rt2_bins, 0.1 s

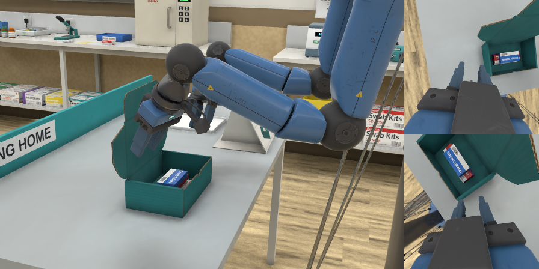R 477 -167 155, 18 41 -90, 83 -55 -8, 34. L 535 207 216, 44 -26 -86, -45 -89 5, 34. Base. Camera 273 1101 546, 14 -94 -31, -99 -16 2

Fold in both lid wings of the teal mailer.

0 133 123 132 132 126 134 162 134 126 128 126 126 110 162 128 128 128
